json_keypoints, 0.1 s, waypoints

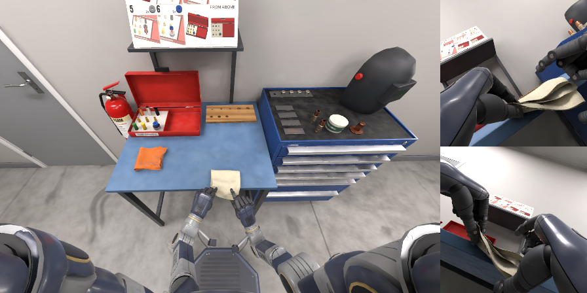R 383 -56 846, 88 46 -11, 10 6 99, 59, tips 15 -4 124, 15 97 125, 6 43 75, -10 40 67, -21 39 60. L 404 23 861, 78 -38 -50, -45 22 -87, 0, tips 15 -39 126, 17 -54 126, 6 -45 63, -10 -43 56, -22 -42 51. Base. Head 0 52. Camera 107 -1 1572, 62 0 -79, 0 -100 0
{"right": {"points": [277.3, -111.6, 859.1, 379.2, -58.6, 806.8, 386.7, -54.2, 884.9], "thumb": [15.0, -3.6, 124.0], "index": [15.2, 96.5, 125.1], "middle": [6.3, 43.5, 74.5], "ring": [-9.9, 39.9, 66.5], "little": [-21.1, 39.2, 59.7]}, "left": {"points": [310.1, 68.5, 921.1, 399.2, 25.2, 852.6, 408.2, 20.8, 869.9], "thumb": [14.9, -39.5, 126.4], "index": [16.6, -54.1, 126.2], "middle": [6.3, -44.7, 62.7], "ring": [-10.1, -43.3, 55.9], "little": [-22.0, -41.9, 50.8]}, "base": [0.0, 0.0, 0.000], "head": [-0.001, 0.907]}

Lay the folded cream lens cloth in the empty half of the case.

{"right": {"points": [282.8, -110.2, 859.4, 384.5, -56.9, 807.1, 392.3, -52.8, 884.5], "thumb": [15.1, -3.1, 123.9], "index": [15.3, 96.7, 125.1], "middle": [6.2, 43.4, 73.7], "ring": [-10.8, 40.0, 66.1], "little": [-21.8, 39.2, 59.7]}, "left": {"points": [311.3, 67.9, 921.5, 400.0, 24.4, 852.6, 409.0, 20.1, 869.9], "thumb": [16.6, -58.8, 120.3], "index": [19.0, -40.3, 121.6], "middle": [6.3, -44.7, 63.1], "ring": [-9.8, -43.7, 55.4], "little": [-21.2, -40.9, 51.9]}, "base": [0.7, 0.1, 0.000], "head": [-0.005, 0.906]}
